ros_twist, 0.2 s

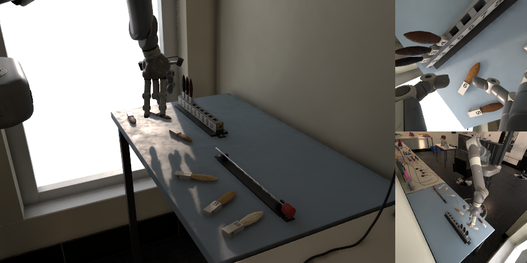R 643 404 81, 31 11 -94, -68 -67 -31, 42, tips 0 -34 158, 30 125 157, 0 32 160, -30 125 157. Camera 130 -786 500, 43 81 -40, 88 -48 -2

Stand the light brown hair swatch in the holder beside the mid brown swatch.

twist: {linear: {x: -0.088, y: 0.031, z: 0.003}, angular: {x: 0.40, y: 0.39, z: -0.51}}
gripper: {position: 0.042}
thumb: {thumb_x: 0.000, thumb_y: 0.000, thumb_z: 0.000}
index: {index_x: 0.000, index_y: 0.000, index_z: 0.000}
middle: {middle_x: 0.000, middle_y: 0.000, middle_z: 0.000}
ring: {ring_x: 0.000, ring_y: 0.000, ring_z: 0.000}
